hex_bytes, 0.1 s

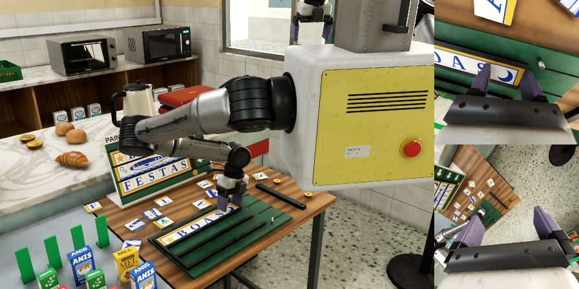R 302 153 1275, -2 98 20, 99 0 12, 94. L 27 664 1067, -15 98 -13, 74 20 65, 57. Base. Camera 697, -1 39 92, 100 2 0

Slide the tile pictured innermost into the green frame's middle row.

8008008008008008000007FF7E275E80080080065D800800800
